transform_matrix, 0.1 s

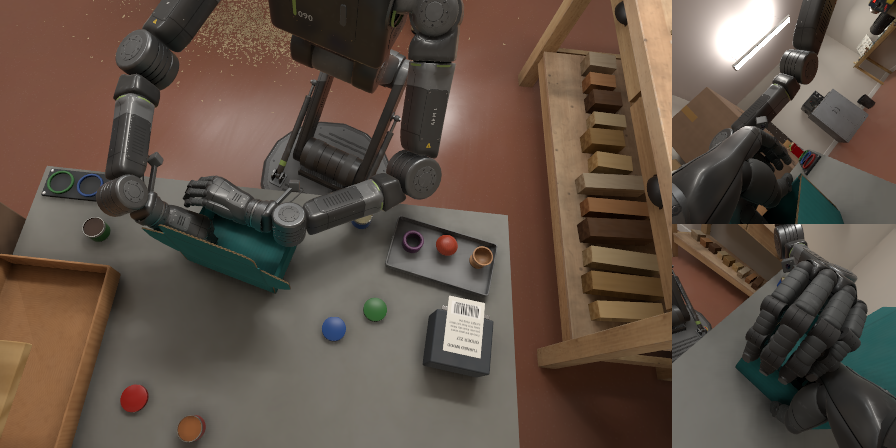R 562 -59 15, 1 0 -100, -25 97 0, 6, tips 18 31 124, 20 51 123, 4 54 124, -12 51 121, -27 54 109. L 499 -81 83, 21 -73 -66, 11 68 -72, 11, tips 14 -39 121, 22 -65 125, 4 -65 125, -12 -66 122, -28 -68 109. Base. Camera 776 340 1009, -36 -13 -92, -44 90 4
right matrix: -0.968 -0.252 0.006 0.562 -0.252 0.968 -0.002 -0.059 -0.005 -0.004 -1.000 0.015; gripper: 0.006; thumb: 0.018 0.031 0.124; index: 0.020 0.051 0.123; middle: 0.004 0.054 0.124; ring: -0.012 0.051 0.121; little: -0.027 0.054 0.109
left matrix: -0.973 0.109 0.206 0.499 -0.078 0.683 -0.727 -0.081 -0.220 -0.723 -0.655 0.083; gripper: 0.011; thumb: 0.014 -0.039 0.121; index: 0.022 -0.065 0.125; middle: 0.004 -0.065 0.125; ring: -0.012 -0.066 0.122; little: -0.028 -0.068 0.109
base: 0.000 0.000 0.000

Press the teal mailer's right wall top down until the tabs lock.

right matrix: -0.967 -0.254 0.004 0.561 -0.254 0.967 -0.005 -0.060 -0.002 -0.006 -1.000 0.006; gripper: 0.000; thumb: 0.016 0.040 0.121; index: 0.021 0.050 0.123; middle: 0.004 0.055 0.124; little: -0.028 0.055 0.109
left matrix: -0.973 0.105 0.204 0.499 -0.077 0.687 -0.722 -0.081 -0.216 -0.719 -0.661 0.063; gripper: 0.024; thumb: 0.015 -0.025 0.125
